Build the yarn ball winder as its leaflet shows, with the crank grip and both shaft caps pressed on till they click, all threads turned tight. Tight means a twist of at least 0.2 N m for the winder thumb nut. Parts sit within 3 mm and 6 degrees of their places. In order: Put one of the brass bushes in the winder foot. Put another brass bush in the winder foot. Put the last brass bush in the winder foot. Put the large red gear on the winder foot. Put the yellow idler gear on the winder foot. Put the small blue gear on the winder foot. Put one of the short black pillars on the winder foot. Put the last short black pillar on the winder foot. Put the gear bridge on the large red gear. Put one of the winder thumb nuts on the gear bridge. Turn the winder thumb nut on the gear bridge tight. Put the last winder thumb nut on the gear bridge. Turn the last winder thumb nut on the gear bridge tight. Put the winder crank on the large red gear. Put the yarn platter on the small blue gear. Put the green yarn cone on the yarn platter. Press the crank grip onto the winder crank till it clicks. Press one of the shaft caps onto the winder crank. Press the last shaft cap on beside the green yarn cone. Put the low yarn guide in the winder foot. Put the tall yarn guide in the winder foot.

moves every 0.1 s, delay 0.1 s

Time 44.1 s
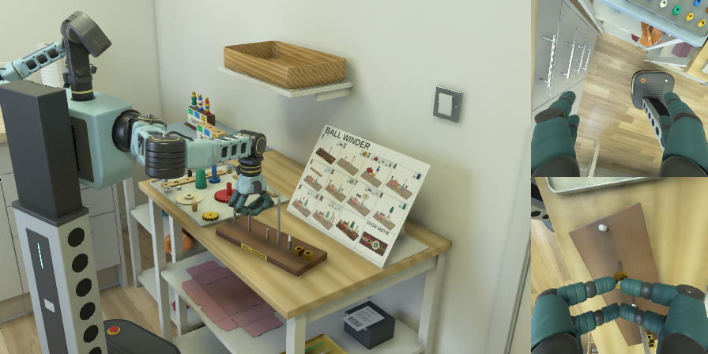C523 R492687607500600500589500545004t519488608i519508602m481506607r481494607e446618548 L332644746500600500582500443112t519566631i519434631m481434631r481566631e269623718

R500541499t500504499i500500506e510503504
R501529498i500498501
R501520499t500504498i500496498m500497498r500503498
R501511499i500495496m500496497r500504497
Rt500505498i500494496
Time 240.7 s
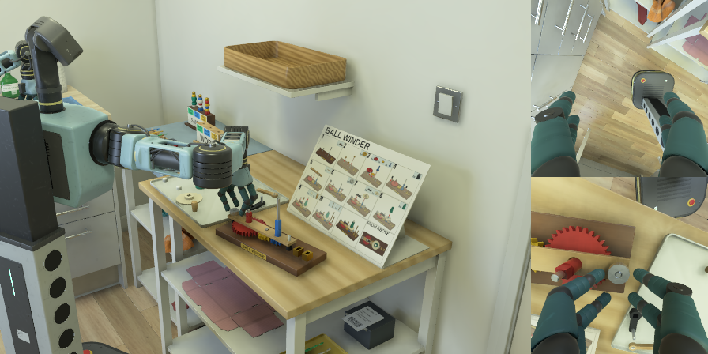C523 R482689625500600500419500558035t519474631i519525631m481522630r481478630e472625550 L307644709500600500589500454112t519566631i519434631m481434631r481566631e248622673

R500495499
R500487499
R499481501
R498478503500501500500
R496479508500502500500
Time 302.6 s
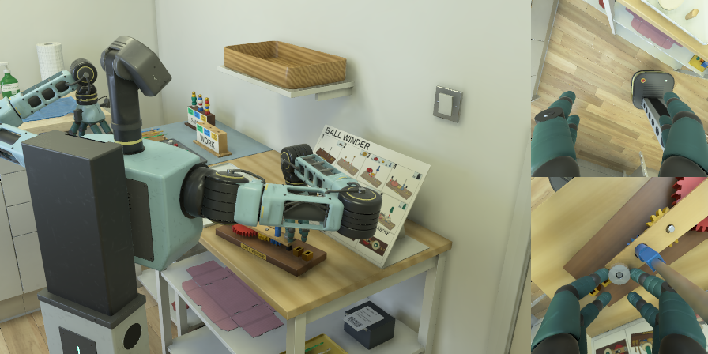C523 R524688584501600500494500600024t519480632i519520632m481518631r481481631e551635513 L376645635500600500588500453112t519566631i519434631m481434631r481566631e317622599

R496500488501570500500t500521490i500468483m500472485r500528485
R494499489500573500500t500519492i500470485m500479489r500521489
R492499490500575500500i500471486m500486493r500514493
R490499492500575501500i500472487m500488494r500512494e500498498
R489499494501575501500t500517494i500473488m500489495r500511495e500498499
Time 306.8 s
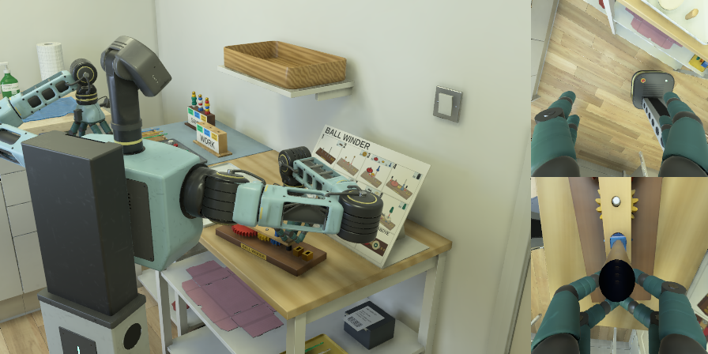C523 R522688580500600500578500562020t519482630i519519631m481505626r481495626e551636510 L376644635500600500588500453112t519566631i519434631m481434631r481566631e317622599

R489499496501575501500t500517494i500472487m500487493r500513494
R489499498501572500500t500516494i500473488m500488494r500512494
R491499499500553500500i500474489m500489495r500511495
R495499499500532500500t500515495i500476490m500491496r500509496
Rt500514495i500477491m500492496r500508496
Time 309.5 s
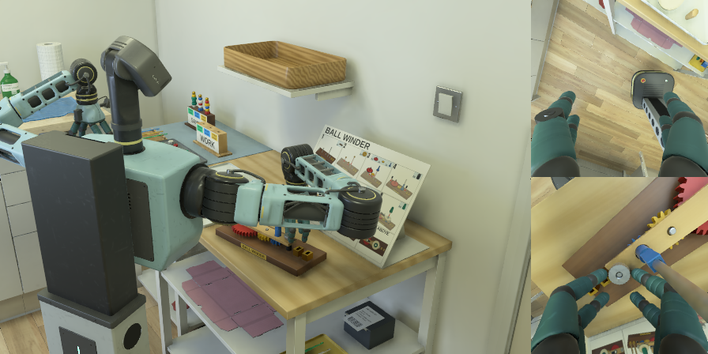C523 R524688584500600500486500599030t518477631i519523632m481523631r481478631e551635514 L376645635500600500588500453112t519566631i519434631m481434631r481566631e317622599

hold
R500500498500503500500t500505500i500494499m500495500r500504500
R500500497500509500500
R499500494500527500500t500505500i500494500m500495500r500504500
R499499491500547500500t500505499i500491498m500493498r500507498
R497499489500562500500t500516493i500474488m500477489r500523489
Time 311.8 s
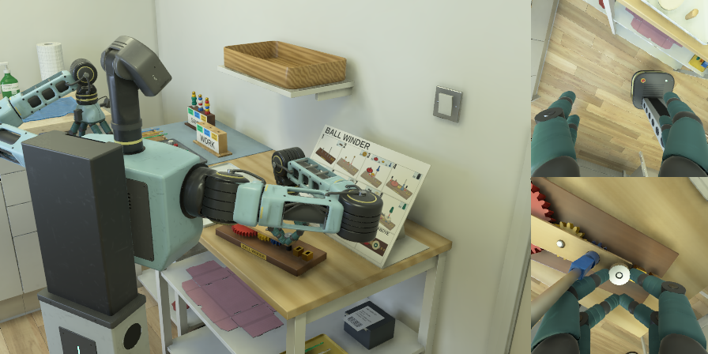C523 R518689579500600499596500472021t519481630i519519631m481505626r481494626e551636511 L376645635500600500588500453112t519566631i519434631m481434631r481566631e317622599

R504499498500476500500t500499500i500501500m500501500r500499500
R507499498500455500500t500497500i500503500m500503500r500497500
R510499499500438500500t500497500i500503500m500503500r500497500
R511499501500429500500
R511500504500426500500
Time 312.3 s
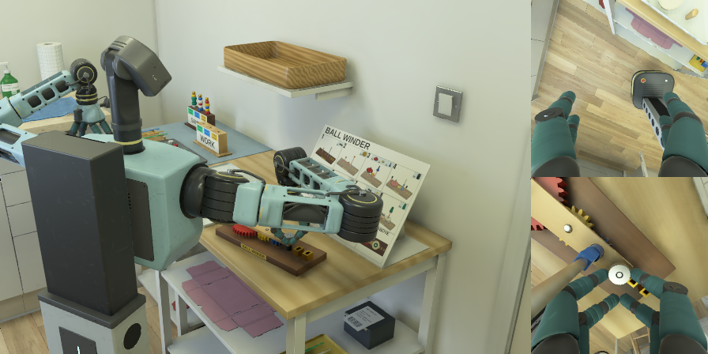C523 R520688579500600499599500515028t519478630i519522631m481508627r481491626e551635510 L376644635500600500588500453112t519566631i519434631m481434631r481566631e317622599

R510500506500424500500t500501500m500508502r500493502
R508500508500424499500t500500501m500510503r500490503
R507499509500424499500m500511504r500490504e501497507
R505499510500424499500m500508503r500492503
R503499510500428499500r500495502
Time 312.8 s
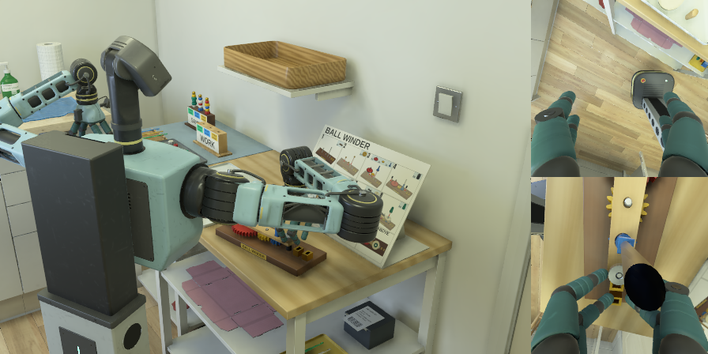C523 R523688582500600500542500591029t519478631i519523631m481519630r481482630e551635511 L376645635500600500588500453112t519566631i519434631m481434631r481566631e317623599

R501499507500446500500m500503501
R500500504500467500500r500498500
Rt500499500
Rm500501500r500499500
hold
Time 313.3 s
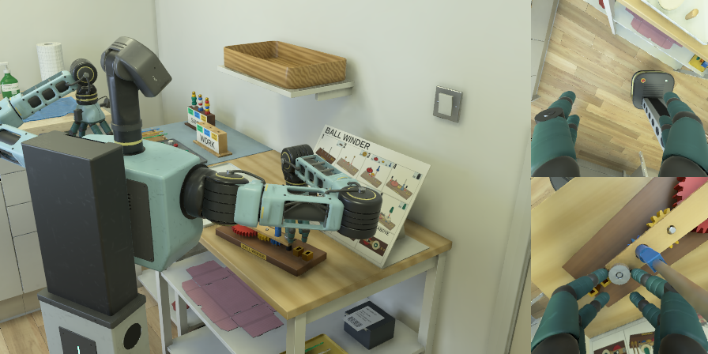C523 R524688584500600500487500599029t519477631i519523631m481522631r481478631e551635513 L376644635500600500588500453112t519566631i519434631m481434631r481566631e317623599

hold
R500499498500503500500t500506500i500495500m500495500r500504500
R500499497500509500500
R500499495500527500500t500506500i500495500m500495500r500504500
R499500492500546500500t500506498i500491497m500492497r500507498
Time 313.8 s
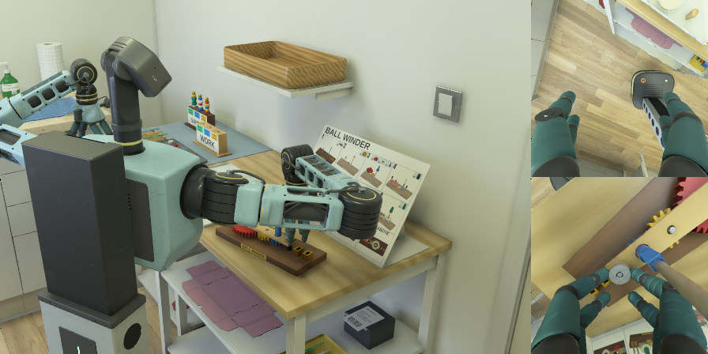C523 R524688584500600500490500600025t519480632i519521632m481519631r481480631e551635513 L376645635500600500588500453112t519566631i519434631m481434631r481566631e317623599

R497500490500562500500t500518492i500473487m500476488r500524489
R496500489500570500500t500526486i500462478m500466479r500534480
R493500489501573500500t500522490i500468483m500477487r500523487
R492499490501575500500t500518492i500472486m500488494r500513494
R490499492501575500500t500516493i500474488m500490495r500510495
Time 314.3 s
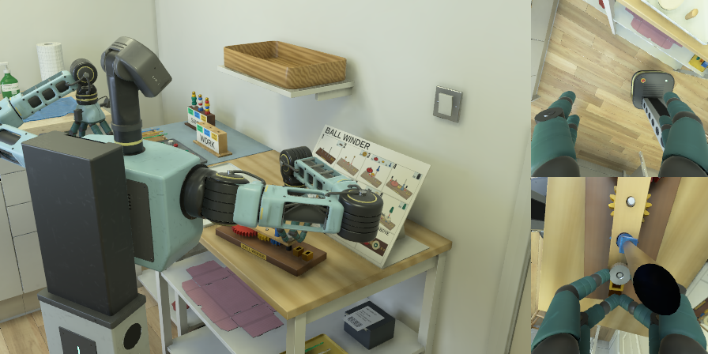C523 R522688580501600500572500570020t519482630i519519631m481505625r481494626e551635510 L376644635500600500588500453112t519566631i519434631m481434631r481566631e317623599

R489499494500575501500t500515494i500475489m500491496r500509496e500499500
R489499497500575501500t500515494i500476490m500492496r500508496e501499501
R489499498501572501500i500477490
R492499499501554500500t500514494m500493496r500507496
Rt500514495i500478491m500493497
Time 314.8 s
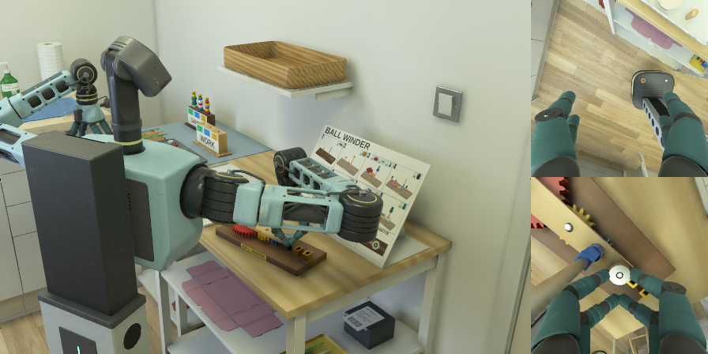C523 R518688579500600499600500491021t518482630i519519631m481505626r481494626e551635510 L376645635500600500588500453112t519566631i519434631m481434631r481566631e317622599

R498499499
hold
hold
hold
R500499499500499501500t500511496i500483493m500495497r500505497
R501499499500495501500t500504499i500494498m500498499r500502499
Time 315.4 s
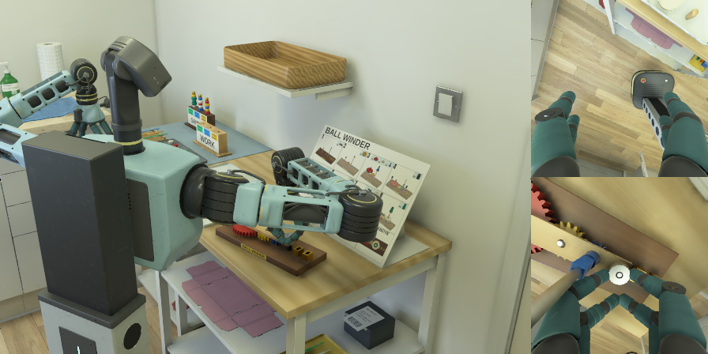C523 R518689579500600500596500472021t518481631i519519631m481505626r481493626e551636511 L376645635500600500588500453112t519566631i519434631m481434631r481566631e317623599

R504499498500477500500t500499500i500501500m500501500r500499500
R507499498500456500500t500497500i500503500m500503500r500497500
R510499499500438499500t500497500i500503500m500504500r500497500
R511500501500429500500t500498500
R511500504500426500500t500499500m500505501r500495501
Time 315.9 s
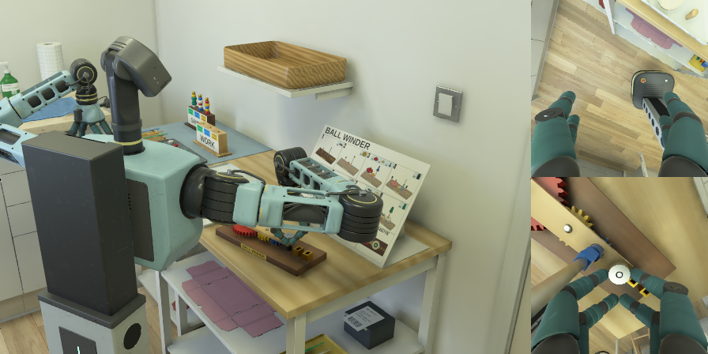C523 R519688579500600499600500506027t518478631i519522631m481508626r481491627e551635510 L376644635500600500588500453112t519566631i519434631m481434631r481566631e317623599

R510500506500424500500m500509503r500492503
R508500508500424499500m500510504r500490504
R507500509500424499500m500509503r500492503e500498509
R505499510500424499500m500507502r500494502
R503499510500427499500
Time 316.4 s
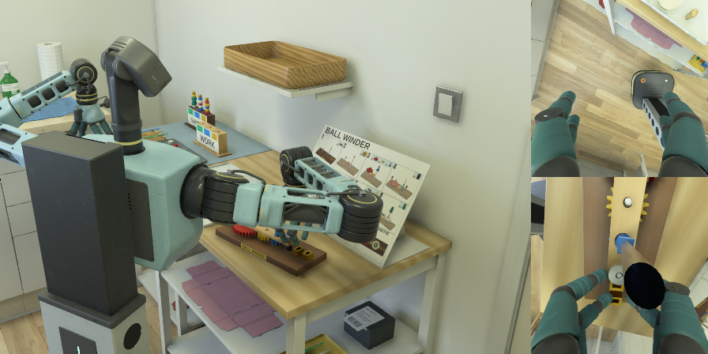C523 R523689581500600500551500586029t518477631i519523631m481518630r481481630e551636511 L376644635500600500588500453112t519566631i519434631m481434631r481566631e317622599

R501499507500446500500
R500500504500467500500r500498500
hold
hold
hold
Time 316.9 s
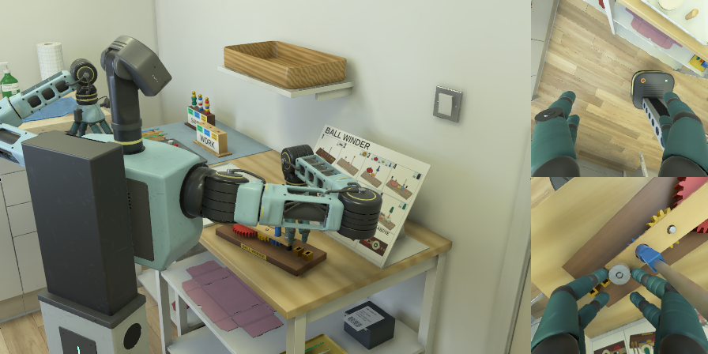C523 R524688584500600500487500599029t518477631i519523631m481522631r481477631e551635513 L376645635500600500588500453112t519566631i519434631m481434631r481566631e317622599

hold
R500499499500503500500t500504500i500495500m500496500r500504500
R500499498500509500500
R500499495500527500500t500504500r500504500
R499500491500546500500t500499500i500501500m500497500r500504500
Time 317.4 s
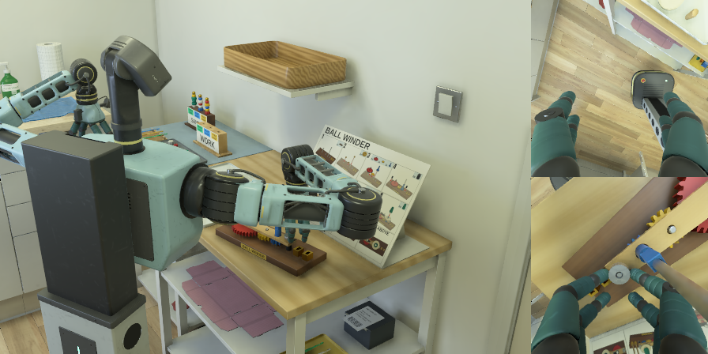C523 R524688584500600500490500600025t518480631i519521631m481519631r481480631e551635513 L376645635500600500588500453112t519566631i519434631m481434631r481566631e317622599

R497500489500562500500t500512496i500481493m500483494r500517494
R496500488500570500500t500524489i500464481m500467482r500533482
R493500489501573500500t500530484i500457472m500463475r500537475
R492499490501575500500t500525487i500462476m500478485r500522485
R490499492501575500500t501524489i500464479m500481488r500519488e500497498
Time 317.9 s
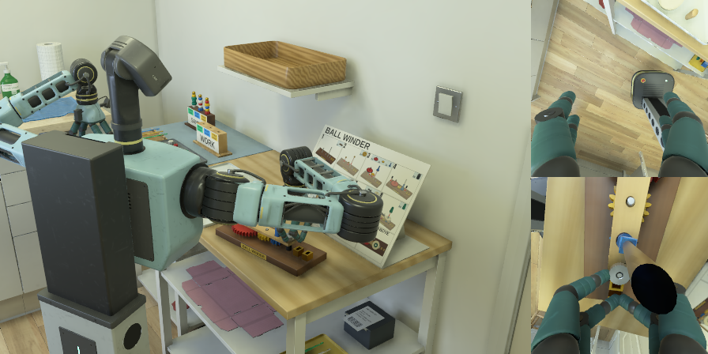C523 R522689580501600500572500570020t518482630i519519631m481505626r481495626e551636510 L376644635500600500588500453112t519566631i519434631m481434631r481566631e317622599

R490499494500575501500t501522491i500466482m500483490r500517490
R489499497500575501500t501520491i500468483m500484491r500516491
R489499499501571501500t500520492i500469484m500486492r500515492
R492499499501553500500t500519493i500470486m500487493r500513493
R495499500501532500500t500518493i500471486
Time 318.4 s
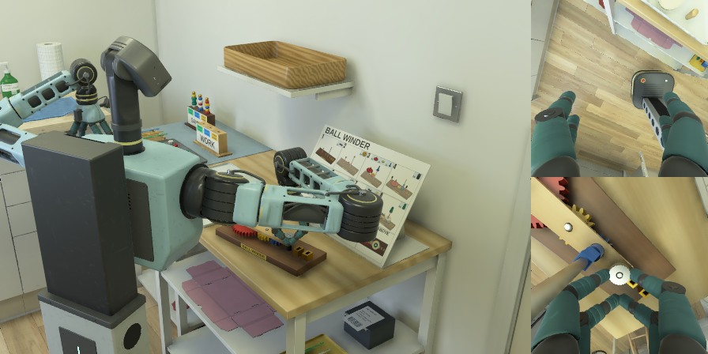C523 R518689579500600499600500491021t519482630i519519631m481505626r481494626e551635510 L376644635500600500588500453112t519566631i519434631m481434631r481566631e317623599

R498499499500515500500i500472487m500488494r500512494
Rt500517494i500474488m500489495r500511495
Ri500474489m500490495r500510495
Rt500516494i500475489m500491495r500509495
Ri500476490m500492496r500508496
Rt500512496i500482493m500494497r500506497
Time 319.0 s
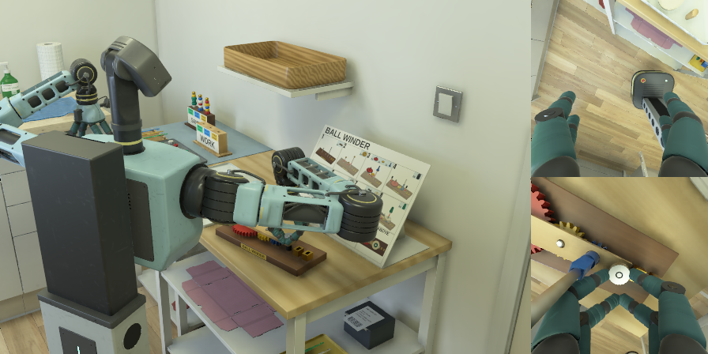C523 R518689579500600499596500472021t518481631i519519631m481505627r481494627e551636511 L376645635500600500588500453112t519566631i519434631m481434631r481566631e317622599

R500500499500499500500t500504499i500494498m500498499r500502499
R501500499500495500500t500499500i500501500m500501500r500499500
R504500499500476500500t500497500i500503500m500503500r500497500
R507500499500455500500t500496500i500504500m500504500r500496500
R510500500500438500500r500497500
R511499501500429500500t500499500i500501500m500505501r500495501
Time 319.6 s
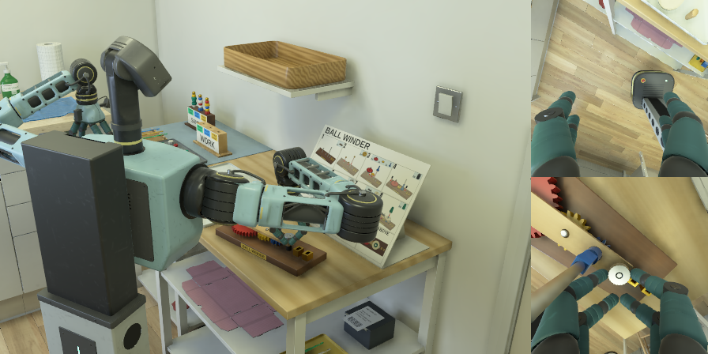C523 R519689579500600499600500497029t518477631i519523631m481509627r481490627e551636511 L376644635500600500588500453112t519566631i519434631m481434631r481566631e317622599

R511499503500426500500t500501500m500509503r500491503
R510499505500425500500m500510503r500490503
R508500507500424500500m500509503r500492503
R507500509500424499500m500506502r500494502e501497506
R505500510500424499500m500504501
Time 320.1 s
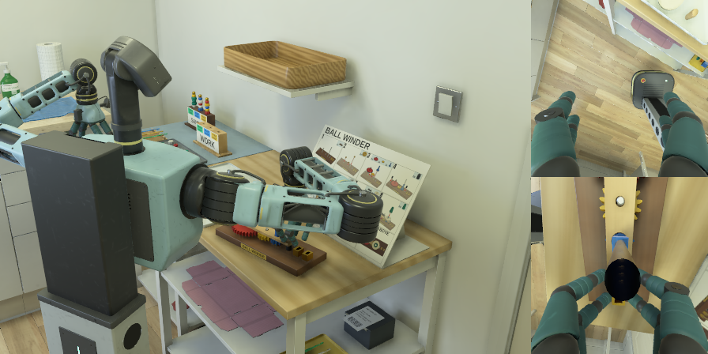C523 R523689581500600499551501586029t518477631i519523631m481520630r481479630e551636511 L376644635500600500588500453112t519566631i519434631m481434631r481566631e317622599

R503499510500427499500
R501499507500446500500t500499500
R500499504500467500500r500499500
hold
hold
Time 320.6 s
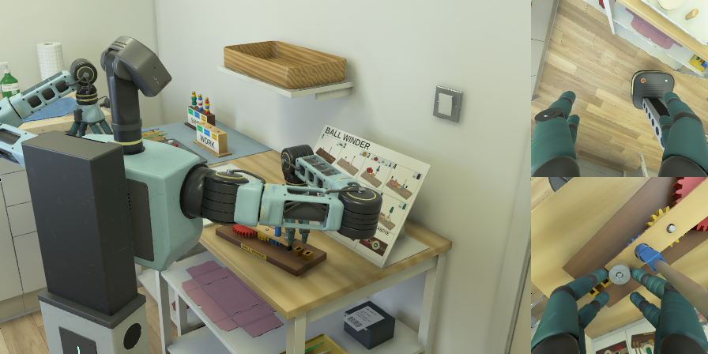C523 R524688584500600500487500599030t518477631i519523631m481522631r481477631e551635513 L376645635500600500588500453112t519566631i519434631m481434631r481566631e317622599

hold
hold
R500500499500503500500t500504500i500495500m500496500r500505500
R500500498500509500500
R500500495500526500500t500504500i500495500m500496500r500505500
R499500491500544500500t501500500i500498499m500500501r500501500
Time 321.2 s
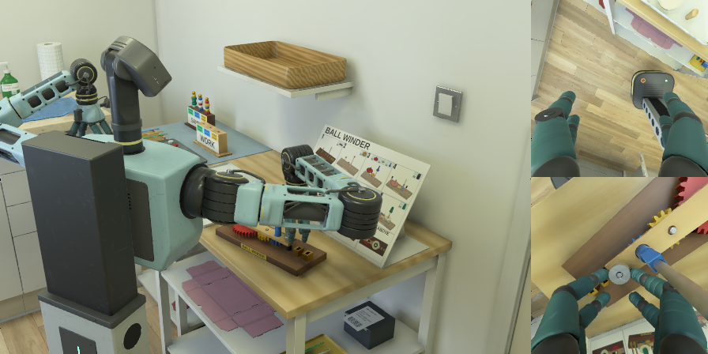C523 R524689584500600500490500600025t518479631i519520631m481520631r481481631e551635513 L376645635500600500588500453112t519566631i519434631m481434631r481566631e317622599

R498500489500559500500t500512496i500480492m500482493r500518493
R496500489500567500500t500524489i500464480m500467482r500533481
R494500489501570500500t500528485i500458473m500463475r500537475
R493499490501571500500t500524489i500463478m500478486r500521486
R491499492501571500500t500520490i500466481m500483489r500517489
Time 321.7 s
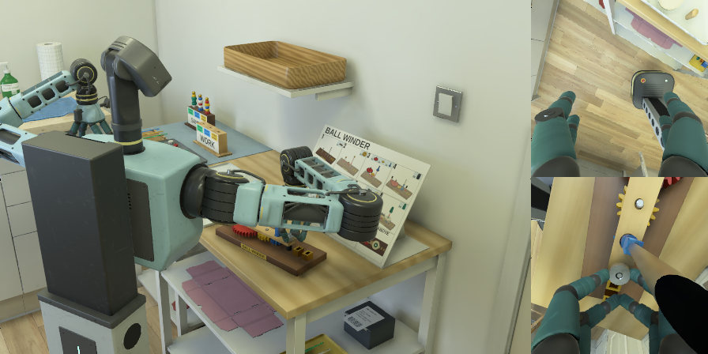C523 R523689581500600499555500584020t518482630i519519631m481505626r481495626e551635511 L376645635500600500588500453112t519566631i519434631m481434631r481566631e317622599

R490499494500571501500t500519492i500468483m500485491r500515491
R489499496500572501500t500518492i500469484m500486492r500514492e501499500
R489499497501568501500t500518493i500470485
R492499498501551500500t500517493m500487493r500513493
R495499499500531500500i500471485
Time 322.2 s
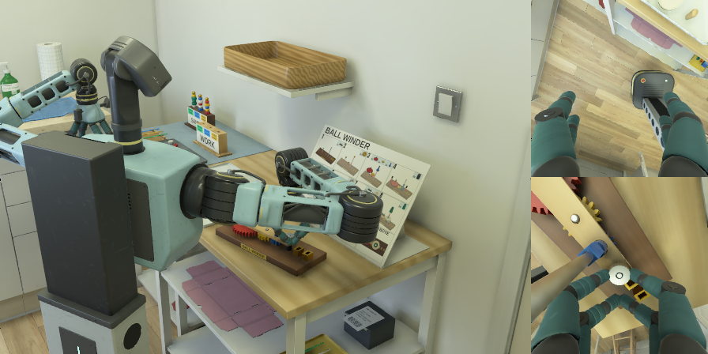C523 R519689579500600499600500507021t518482630i519519631m481506626r481495626e551636510 L376644635500600500588500453112t519566631i519434631m481434631r481566631e317622599

hold
hold
hold
hold
R500499499501499500500t500513495i500478490m500491495r500509495
